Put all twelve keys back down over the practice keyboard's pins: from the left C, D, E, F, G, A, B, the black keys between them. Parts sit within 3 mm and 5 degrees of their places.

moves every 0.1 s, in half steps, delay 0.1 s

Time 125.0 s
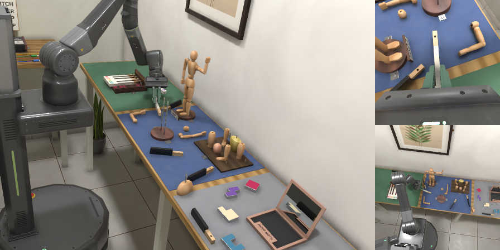C529 R486688642518579442404500471011e441559656

R470484521500462500500
R469486523500462500500
R468488525502462501500
R465490525502462501500
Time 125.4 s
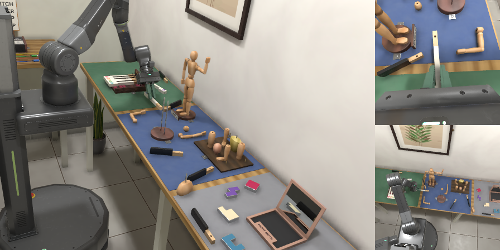C529 R480685648534579449417500445011e432554658

R465490525500462500500
R465492525500460500500
R463492529502460501500
R460492529502462501500
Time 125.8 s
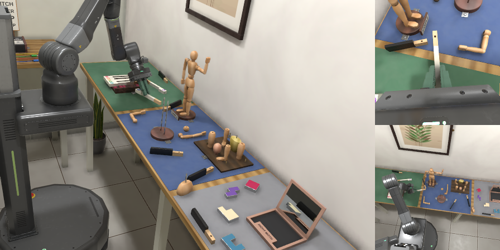C529 R473683653546579459433500426011e426551658

R459490531500462500500
R458488530501462498500
R455488531501462498500
R452486531501462498500
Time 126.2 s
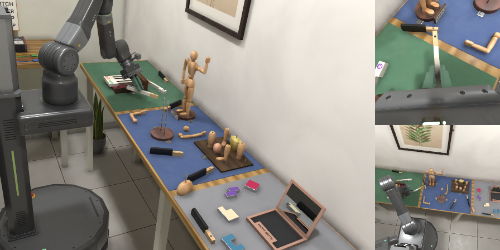C529 R464681660556579474457500410011e420548658

R449484532501462498500
R448484531501460498500
R448484534501460498500
R450484535501462498500
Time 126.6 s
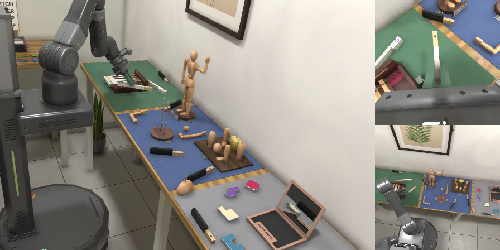C529 R452678668563578493488501401011e411543656

R455488538500462500500
R461492544500460500500
R469496549501462503500
R476500553501462503500
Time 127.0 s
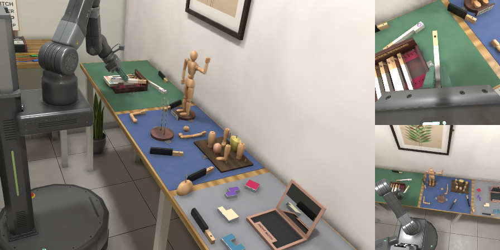C529 R444676676563577509513501401011e408542655

R483506558498460503500
R488514556498462503500
R496520547499470502500
R500524533499478502500
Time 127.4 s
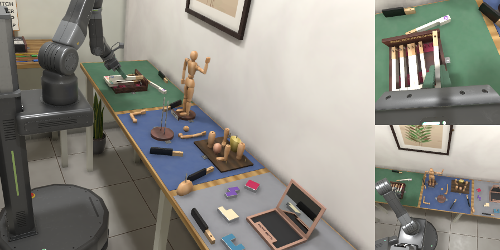C529 R441678688557579524539500408011e410543656

R501520517499488502500
R500512504
hold
R499500497
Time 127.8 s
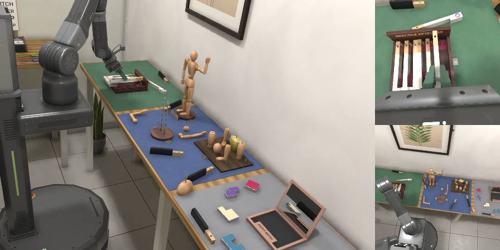C529 R441682692554579528546500411011e414546659

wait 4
R501500498
R501502498500498500500
R501504498
R499508497
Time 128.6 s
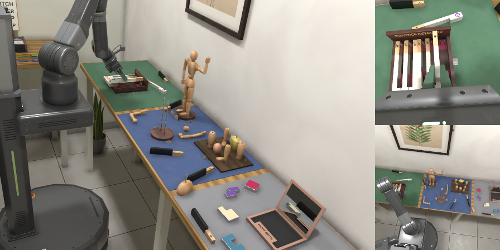C529 R441683692554579528547500412011e414547659

R499510497
R498510499
R501510498
R499510497
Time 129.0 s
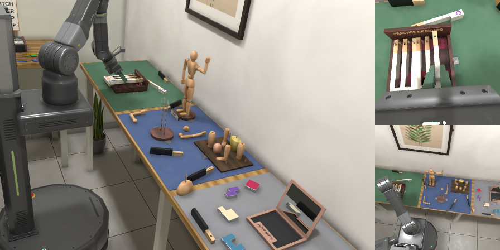C529 R441685692554580528547500412011e416549661

R499510497
R498510499
R501510498
R499510497
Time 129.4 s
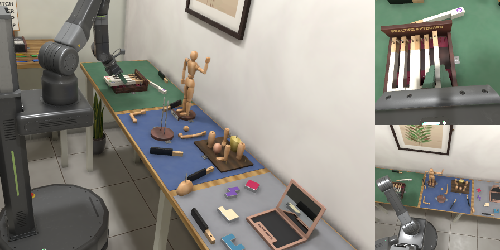C529 R441687692554579528547500412011e417551663

R499510497
R499510497
R499506497
R499502497
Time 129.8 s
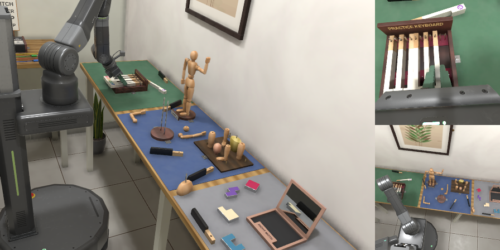C529 R441690692554580528547500412011e418553665

hold
hold
R499500497500500500510
R499500497500500500505
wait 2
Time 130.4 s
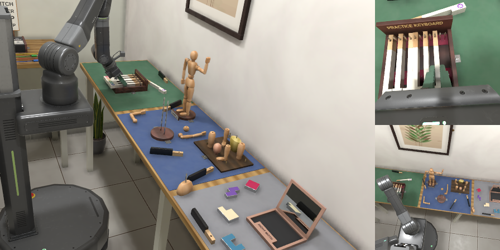C529 R441690692553580528547500412011e418553665

hold
R500498500
hold
hold
R499498497
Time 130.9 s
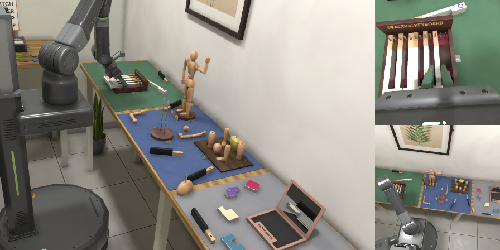C529 R441690692554580528547500412016e418553665

hold
hold
R502498497
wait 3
R498480499
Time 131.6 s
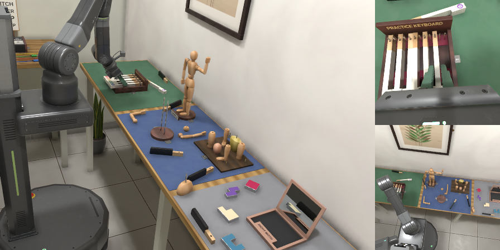C529 R441690692554580528547500412016e418553665

R500464500500498500500
R514456509497490498500
R529458521492480497512
R541462536491470499500
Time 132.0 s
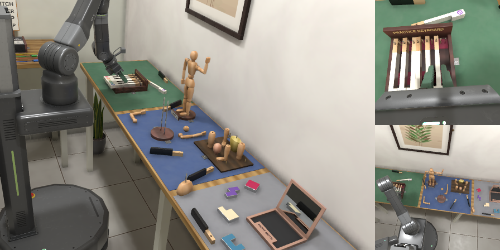C529 R443683693553580529551497414016e417546658

R547466546492464502500
R550470555491462506500
R548472563494462510500
R543470563496464514500
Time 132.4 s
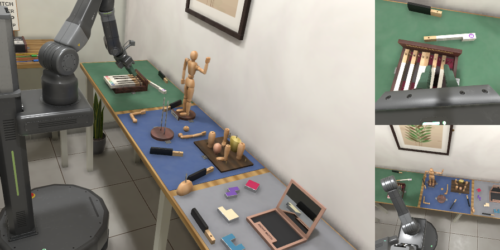C529 R453677704542583536572494431028e423543649

R542468557494466517500
R539466551494466517500
R534466543494464517500
R530472531495464516500
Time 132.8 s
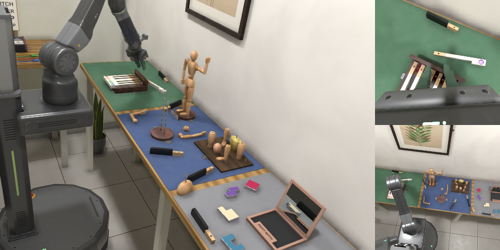C529 R462670716522589541587501451028e429543645

R530478519497464512500
R526488514499462509500
R524498508501460506500
R521506504503460502500
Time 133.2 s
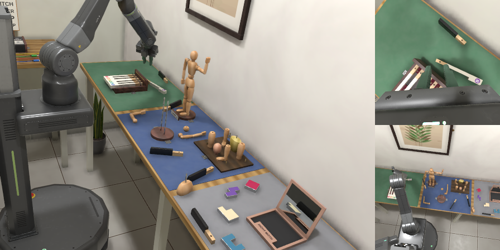C529 R468667721503591542597508477028e435546644

R521510501506462502500
R518516497507462500500
R518520495510462499500
R516522493510462499500
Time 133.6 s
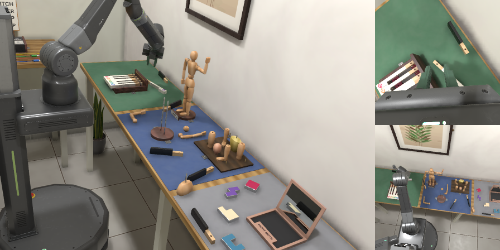C529 R473670721490589544599509506028e443552645

R515524491510462499500
R516524486512462500500
R515526484513462501500
R513526482513462501500
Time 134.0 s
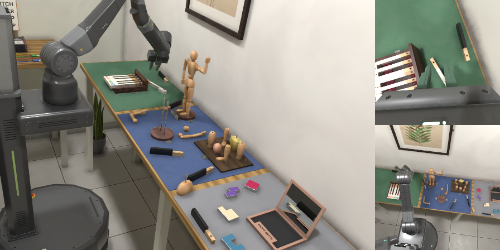C529 R476675719478586546595507531028e449557645

R511528479513464501500
R512530477516464501500
R510530476516466501500
R507530478513474501500
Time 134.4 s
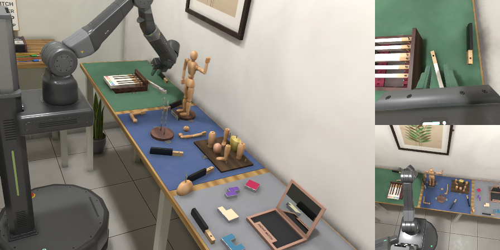C529 R479682715463580547581503559028e459567644

R503526483509482501500
R501516491503490502500
R499504497502496501500
R498498499
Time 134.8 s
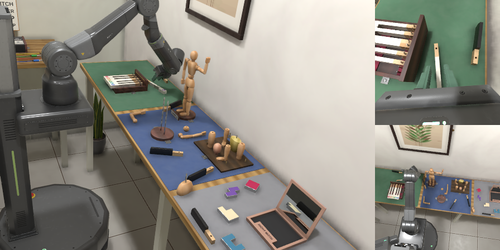C529 R480686712457577547574500568028e463572644

hold
R498502499
R498512499
R498524499
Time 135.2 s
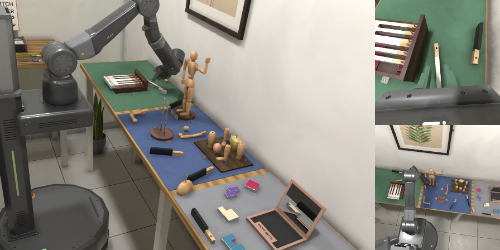C529 R480687712456577547573500568028e463573644

R498526499
R498522499
R498514499
R498508499
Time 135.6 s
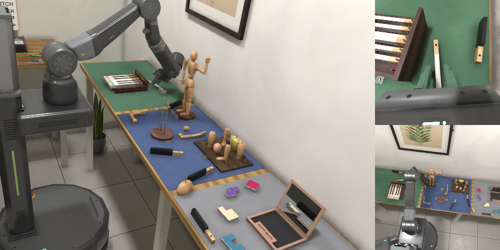C529 R480692712456577547573500568028e465576645

R498502499
hold
R498498499500500500472
hold
hold
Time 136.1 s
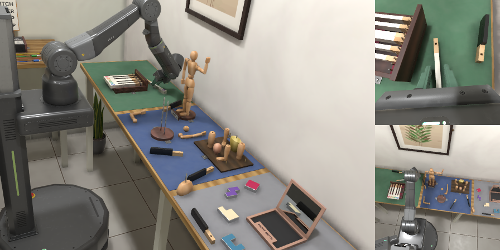C529 R480693712456577547573500568028e465576645

hold
hold
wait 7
R498488499
R497474501498502499500
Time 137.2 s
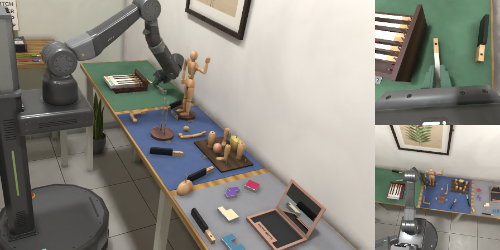C529 R480693712456577547573500568011e465576645

R497460508497508498500
R498452515497516498500
R495444523494526498500
R495438527491532499500
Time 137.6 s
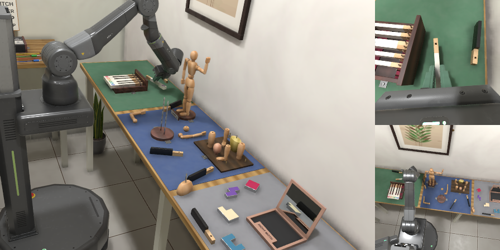C529 R480684714461578549579501561011e459567645

R492438528491536499500
R490440524492536497500
R489442521494536498500
R489442517494536501500
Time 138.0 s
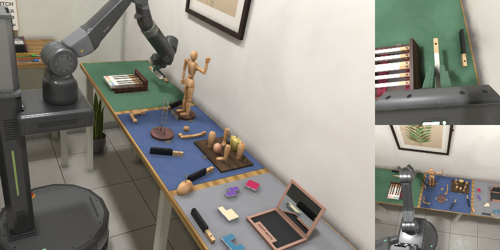C529 R478672720475582552592503539011e449556644

R487444513494536501500
R486446510494536501500
R481448507494536501500
R482452503494536501500
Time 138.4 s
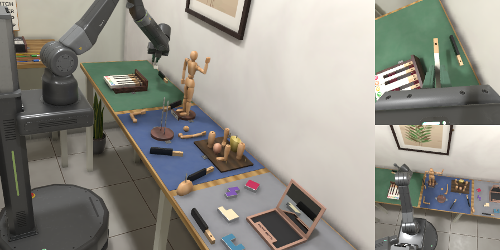C529 R476660723489584553599505513011e439547641

R482458498494536501500
R480464494494536501500
R478474491496536500500
R475484487498536496500
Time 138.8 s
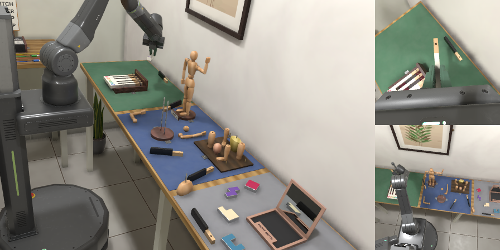C529 R472653723500586551599506489011e432541639

R472498480499536494500
R468508475501536491500
R466518467505534489500
R463526458506534487500
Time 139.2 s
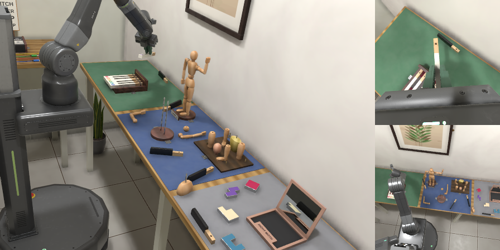C529 R466652719520585548592501460011e422536636

R462534448504534486500
R463538439504534486500
R465542428501534487500
R467544425502534489500
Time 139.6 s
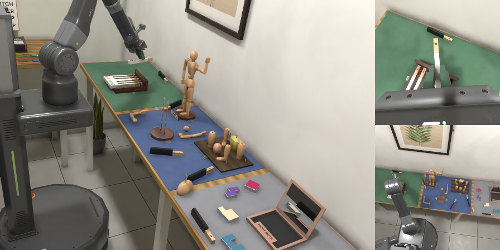C529 R458660708540581544579495439011e417535639

R468546428503536492500
R471548434506536494500
R470552443508536498500
R472554454510532504500
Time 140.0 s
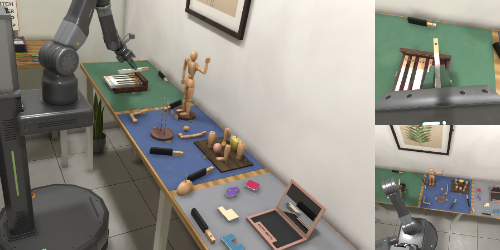C529 R451670694554577534560493420011e417539647

R479548470508524505500
R487538483507516504500
R494526491
R498514496
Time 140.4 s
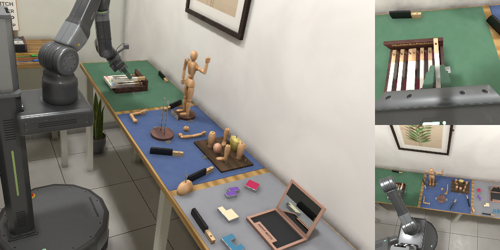C529 R447680688557577529546500411011e419545655

hold
R499500497
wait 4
R499500497
R501502498501498498500
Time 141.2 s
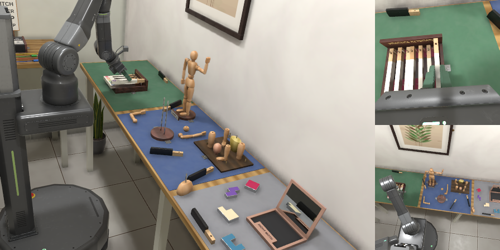C529 R447681688557577529546500411011e420546656

R501506498
R499510497
R499510497
R499510497
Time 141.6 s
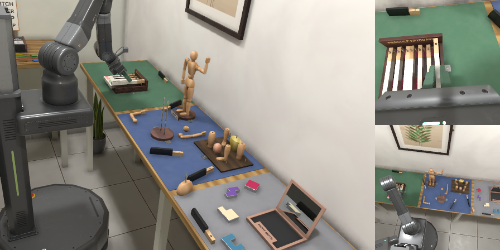C529 R447683688557576530547500412011e421548658

R499510497
R499510497
R500510500
R500510500
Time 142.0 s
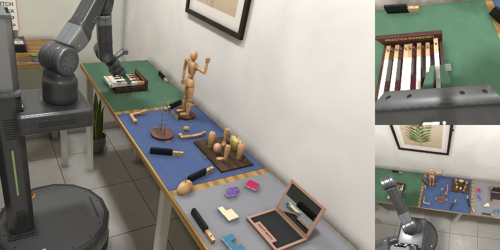C529 R447685688557576530547500412011e423551659

R499510497
R499510497
R499510497
R498508499
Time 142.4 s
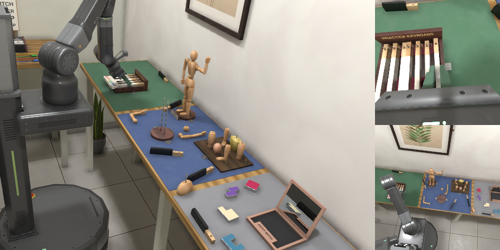C529 R447688688557576530547500412011e424553661

hold
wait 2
R499498497500500500510
R501498498500500500505
hold
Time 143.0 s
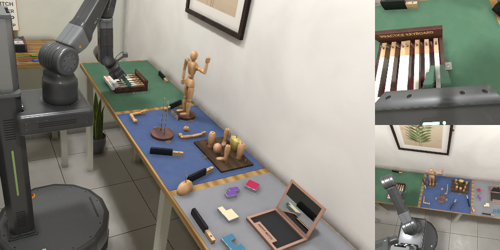C529 R447689688557576530547500412011e424553662

hold
hold
hold
hold
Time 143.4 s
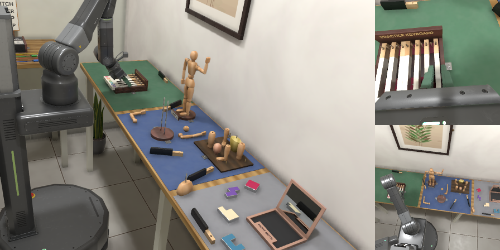C529 R447688688557576530547500412016e424553662

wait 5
R499482497
R504464493500502500500
R520458472500508500500
R540464447498518499512
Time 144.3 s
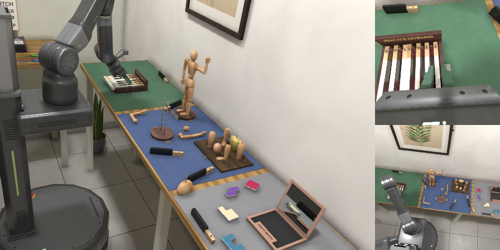C529 R449683686558576528545499411016e423548656

R557468425498526499500
R564470413498530499500
R567474405497532498500
R565476404495532497500
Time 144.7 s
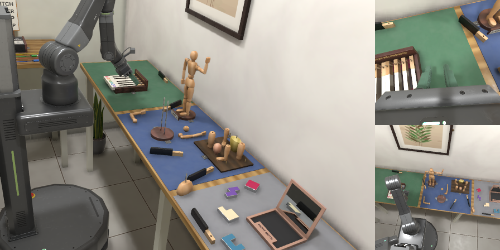C529 R462677669563576515526498403028e428542645

R563476403495534497500
R565476401497534498500
R566476402498534496500
R565474404495534497500
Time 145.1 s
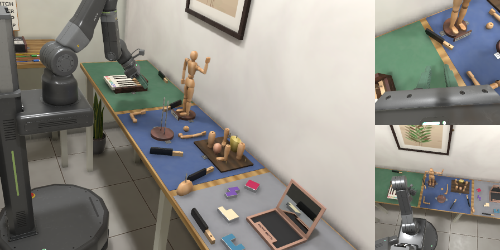C529 R474673651565576500505495400028e431539635

R566474407495532497500
R567474408497532498500
R569474409497532498500
R566474409497532498500
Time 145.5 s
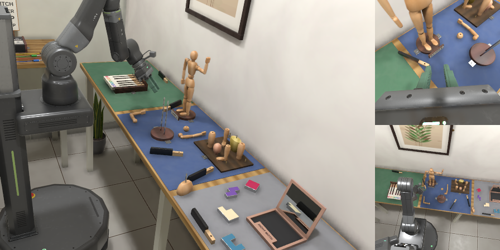C529 R490667629563575480478493403028e435536622

R565474411498530499500
R565472411498528499500
R566474409499528497500
R563476407501528498500
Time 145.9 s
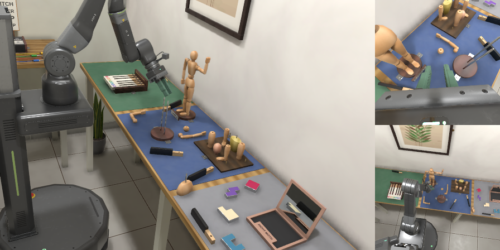C529 R503662612559574468461492408028e436535615

R560478405501528498500
R554478404500526500500
R548484401500526500500
R542488396500526500500
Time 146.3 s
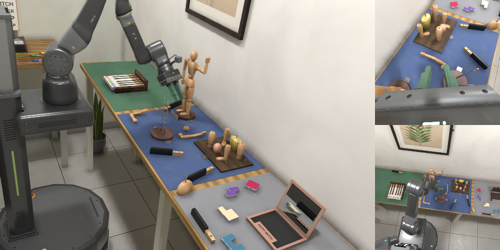C529 R516657589550575457441493419028e441536605

R537492393500528500500
R530496392502526501500
R526500391501526503500
R520504390499524502500
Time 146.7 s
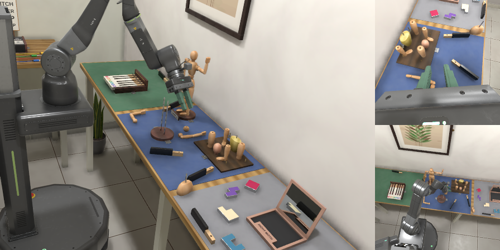C529 R523657565540576449427494432028e446539596

R517510390499524502500
R515512389501522503500
R516516392501520503500
R513518393501518503500
